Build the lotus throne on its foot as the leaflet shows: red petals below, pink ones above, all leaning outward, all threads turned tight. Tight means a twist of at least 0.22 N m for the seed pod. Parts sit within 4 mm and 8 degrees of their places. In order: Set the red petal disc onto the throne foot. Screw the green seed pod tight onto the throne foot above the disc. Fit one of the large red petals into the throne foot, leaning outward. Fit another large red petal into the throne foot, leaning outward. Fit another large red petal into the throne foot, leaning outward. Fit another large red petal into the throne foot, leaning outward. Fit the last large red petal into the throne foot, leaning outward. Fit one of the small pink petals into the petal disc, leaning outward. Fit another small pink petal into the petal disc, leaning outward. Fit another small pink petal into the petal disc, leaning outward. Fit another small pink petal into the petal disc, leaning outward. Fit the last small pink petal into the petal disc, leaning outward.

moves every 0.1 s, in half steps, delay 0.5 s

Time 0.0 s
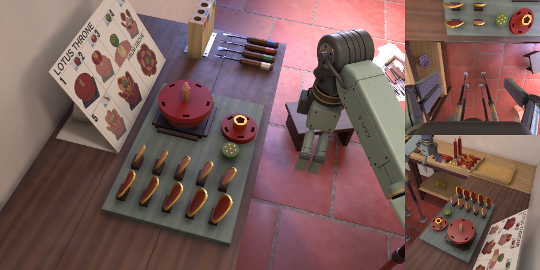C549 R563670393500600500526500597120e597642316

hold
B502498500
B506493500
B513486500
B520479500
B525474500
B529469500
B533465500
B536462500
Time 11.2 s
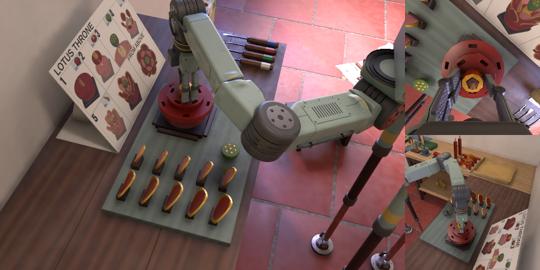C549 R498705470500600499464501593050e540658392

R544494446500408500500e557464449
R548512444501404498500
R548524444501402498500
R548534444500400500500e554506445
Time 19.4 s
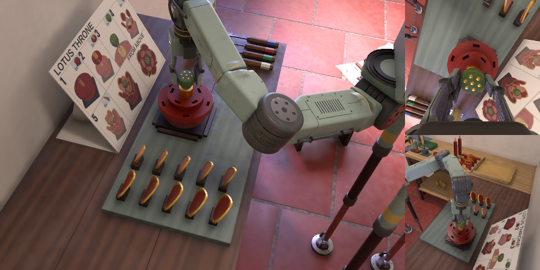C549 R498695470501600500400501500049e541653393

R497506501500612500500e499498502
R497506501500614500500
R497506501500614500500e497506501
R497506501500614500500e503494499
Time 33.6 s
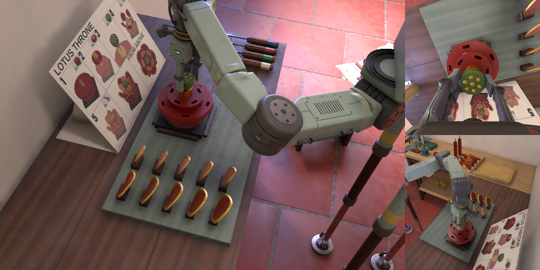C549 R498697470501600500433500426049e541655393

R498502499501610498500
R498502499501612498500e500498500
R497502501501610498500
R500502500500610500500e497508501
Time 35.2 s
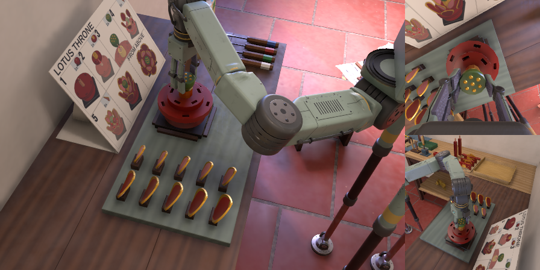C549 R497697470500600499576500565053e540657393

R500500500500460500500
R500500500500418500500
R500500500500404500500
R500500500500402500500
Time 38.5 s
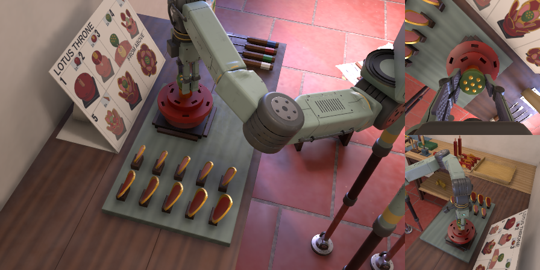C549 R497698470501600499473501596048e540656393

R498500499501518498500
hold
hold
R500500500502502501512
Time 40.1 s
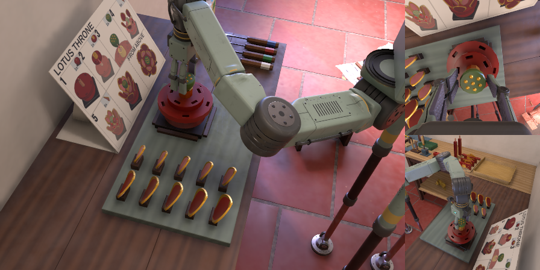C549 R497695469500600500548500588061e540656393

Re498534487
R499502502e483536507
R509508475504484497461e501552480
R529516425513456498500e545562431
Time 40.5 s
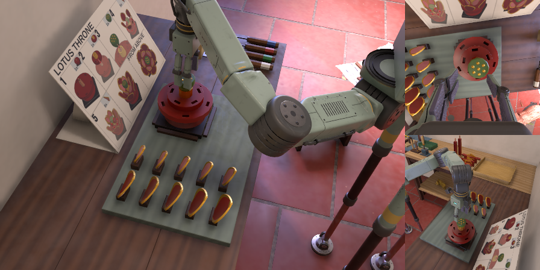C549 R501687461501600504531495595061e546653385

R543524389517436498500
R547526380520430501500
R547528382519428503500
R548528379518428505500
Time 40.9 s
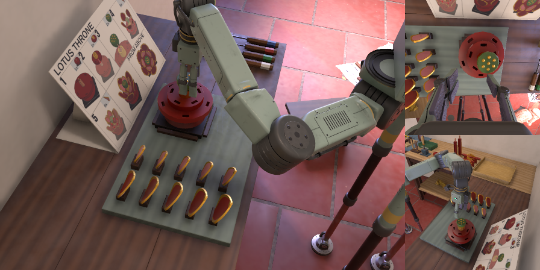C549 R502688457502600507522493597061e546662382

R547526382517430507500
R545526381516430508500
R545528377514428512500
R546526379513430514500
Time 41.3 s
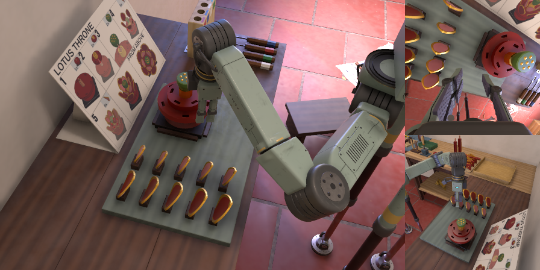C549 R511693435495598519479480596037e562672365

R542528386510434515500
R533528400507442513500
R520526427504456509500
R511520458502474505500
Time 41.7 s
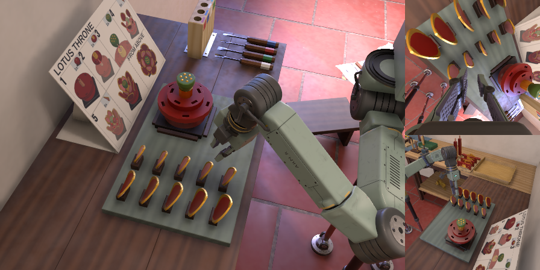C549 R522700406474594524432465564022e603689349

R503512481499488502500
R500504496
hold
hold
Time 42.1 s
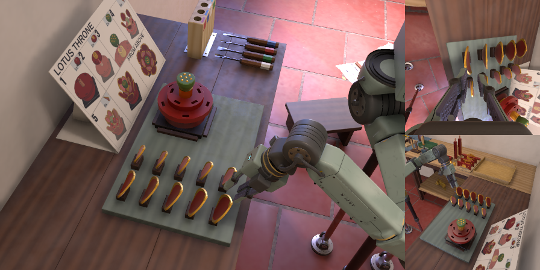C549 R529706385456589515416454527022e627701351

R495512502
R487526502
R481542506499500502500
R476552507
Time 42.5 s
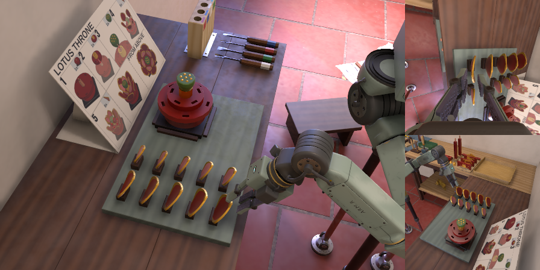C549 R530707382454588512415453522022e630703352

R476550507
R481538506500500500478
R492520502
R497508501
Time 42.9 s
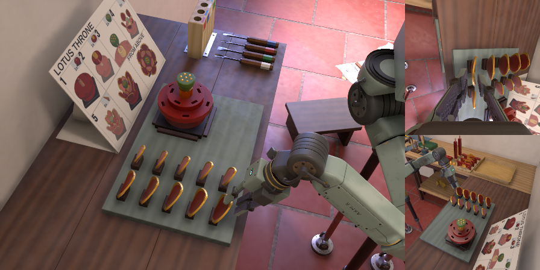C549 R527712383454588512415453523022e629706352

hold
hold
R503502499
hold
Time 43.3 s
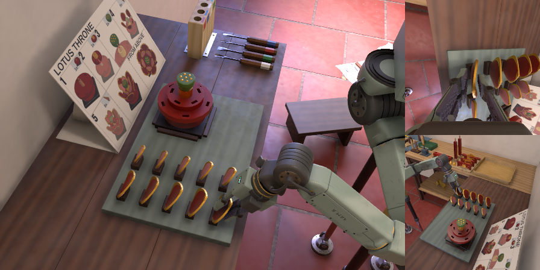C549 R523720384454588512415453523020e627710353

hold
hold
R503488499
R505470498
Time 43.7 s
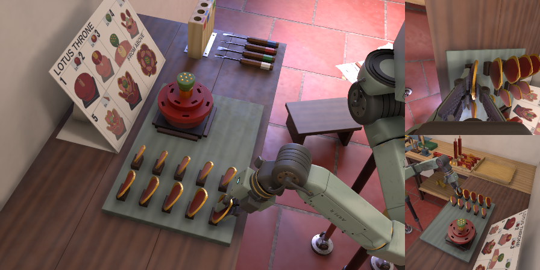C549 R523721384454588512415452523008e627710354

R507432499
R506408506500498500500
R502410526500492500500
R502432551500484500500
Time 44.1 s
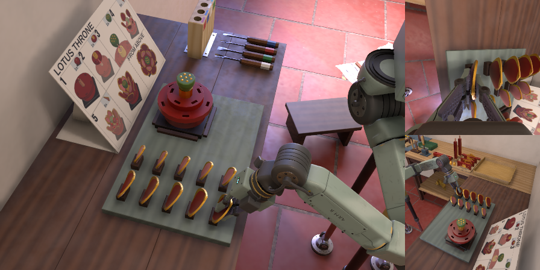C549 R523720384454588512415453523007e627710353

R500456586500470500500
R497476612501462498500
R494484626501458498500
R492484634501454498500e363392516
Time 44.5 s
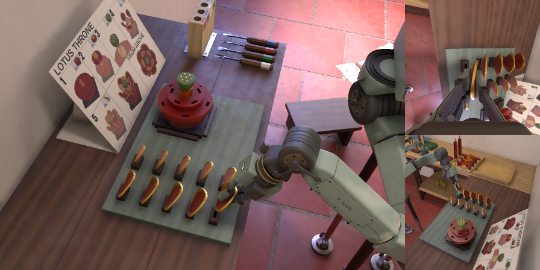C549 R524704386454588511414453521007e623698350

R489484632501454498500
R487484631503454499500
R482484628503454499500
R479484629503454499500
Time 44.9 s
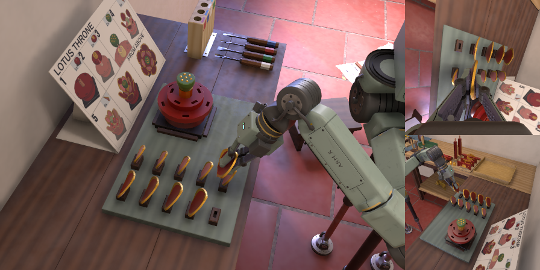C549 R524696408453588498412453498007e606680348

R474484631503454499500
R471482632503454499500
R468482628503456499500
R466486629503456499500e422466651
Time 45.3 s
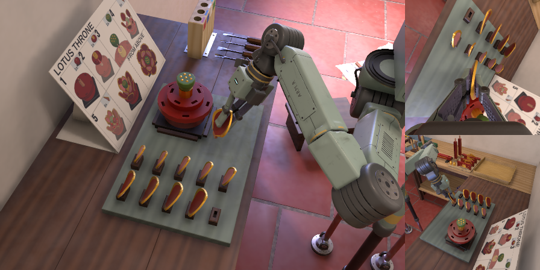C549 R521693437458589482417454468007e573654362

R469502615502460501500e438490635
R473522599502466501500
R480548564502478501500
R488564532502488501500
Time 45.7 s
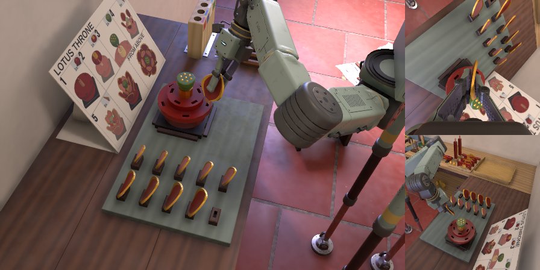C549 R515689465467589470432455441007e549636394

R494554511
R499534502503500499500
R500516500
hold
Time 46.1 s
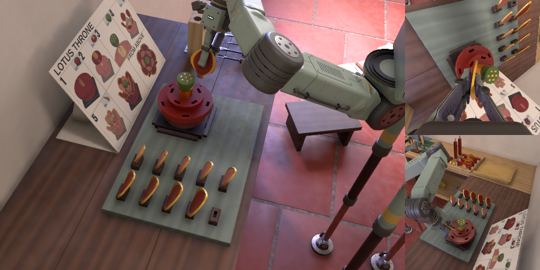C549 R510692485476590463448455427007e540635416

hold
hold
R501502498503500499500
R503504499
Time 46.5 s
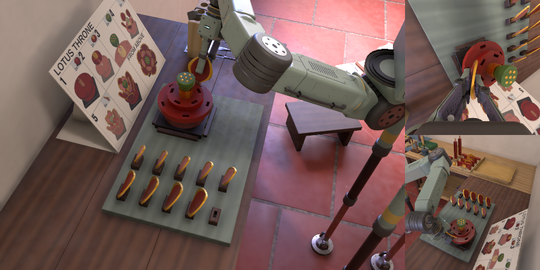C549 R508701487477590463451456425007e536640420

R501508498503500499500
R501510498
R501514498
R500520500
R498524499
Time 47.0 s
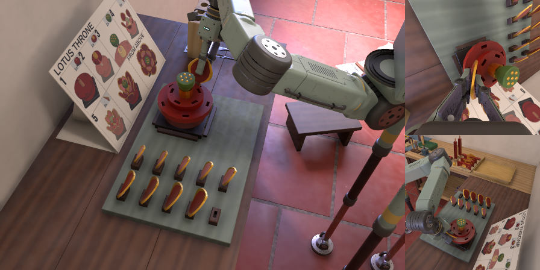C549 R509702487477590464450457424007e536640420

R499528497
hold
hold
hold
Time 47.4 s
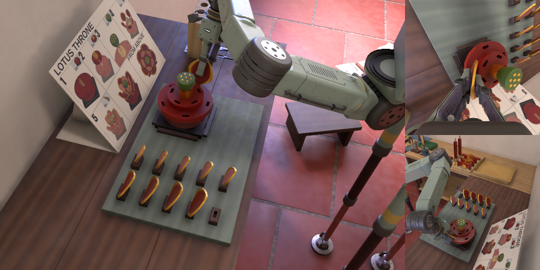C549 R509703487476591465450457424007e536641419

R500500500498500499515
hold
hold
hold
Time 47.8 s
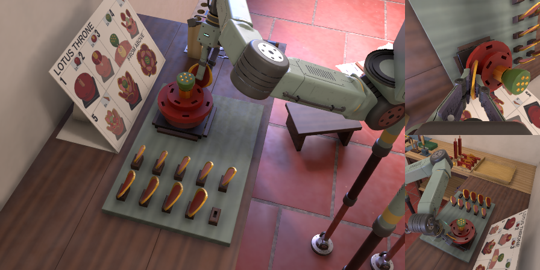C549 R509707487477591465450458424007e535643419

hold
hold
hold
hold
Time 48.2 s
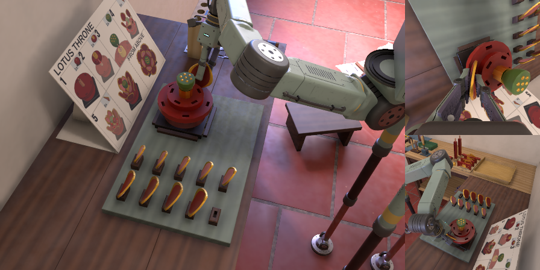C549 R509707487477591465450458424017e535643419

R503490504
R508474511
R516444526
R524420535
R523426526500502500500
R516446504500506500500
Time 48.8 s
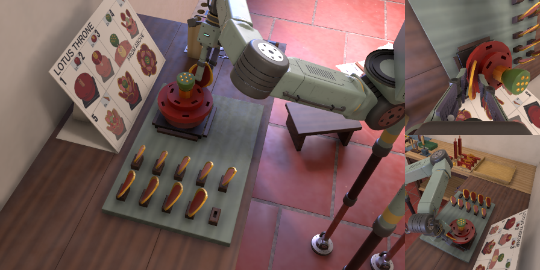C549 R509706487477591465450458424022e535642420

R509474462499516502500
R504494420497528501500
R502506390497536501500e532516375
R502510377500540500500
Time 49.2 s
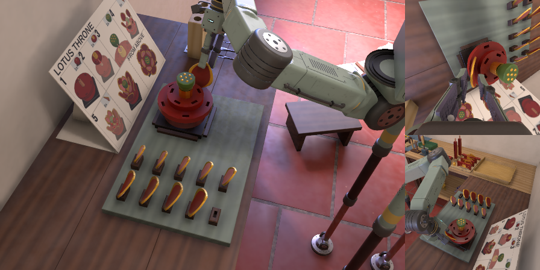C549 R513693492477591465450458424022e537636424

R502512372500540500500
R502512368497542501500
R501514369497542501500
R501518369497542501500
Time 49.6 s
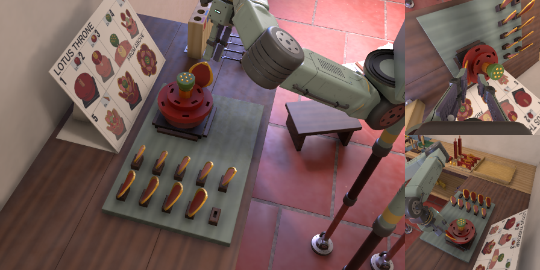C549 R514688481471590468439457434022e543635407

R501522369499542502500e623598379
R503522370499542502500e632606400
R504526369497544501500e639610422
R503528370497542501500
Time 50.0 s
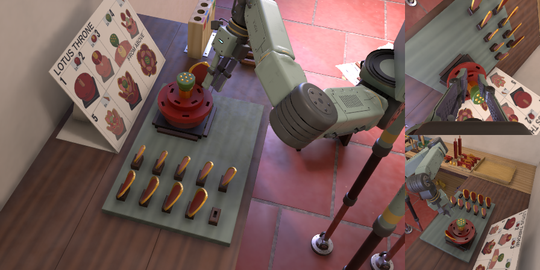C549 R515691454462590478422456456022e560646375

R502530372499542502500
R502532372499542502500
R501534387499538502500
R499534407499532502500
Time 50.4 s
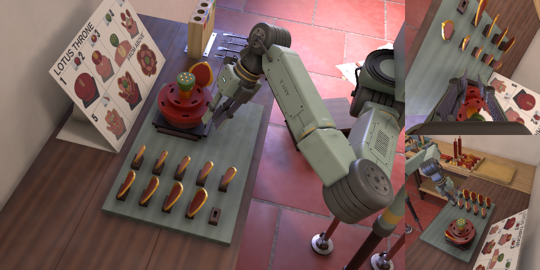C549 R515696425455589492413455483022e589669352

R496528439497522501500
R495518470497510501500
R498508490497504501500
hold
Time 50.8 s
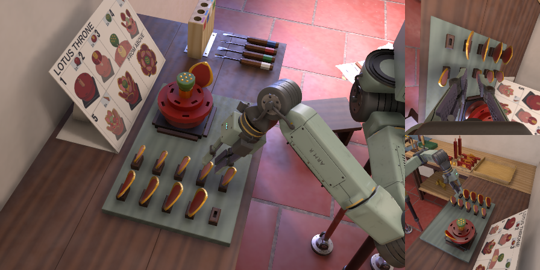C549 R516702398454588506412453510022e613689348

hold
R499500502
R497502501
R492510502
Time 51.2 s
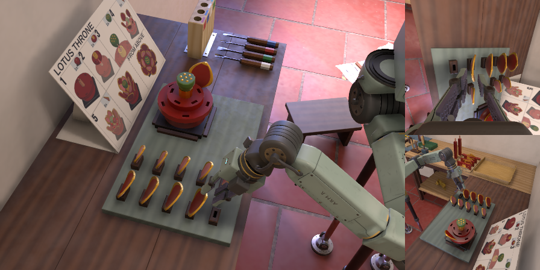C549 R515707386454588512415453522022e618695349

R486524504
R479540505
R474550507
R476548507
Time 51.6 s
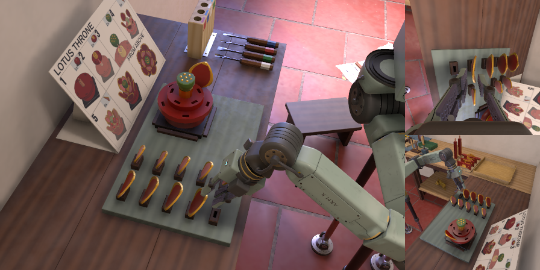C549 R515708386454588512415453523022e618695349

R481536506500500500478
R489520503
R496508500
hold
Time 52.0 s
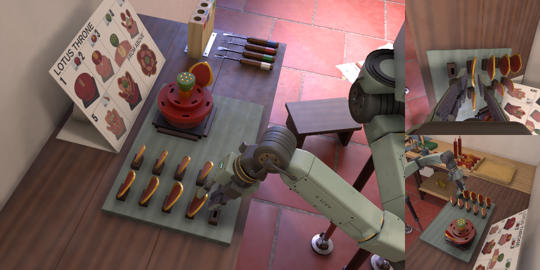C549 R512714387454588512415453523022e616698349

hold
R500500500
hold
hold
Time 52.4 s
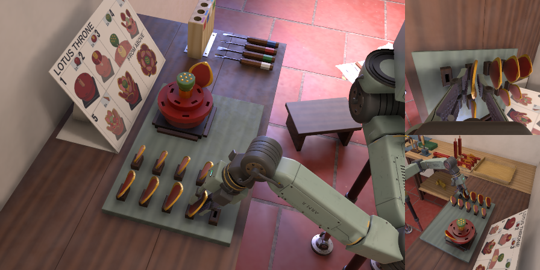C549 R508721388454588512415453523013e614701350

hold
R500486500
R503468499
R504432500
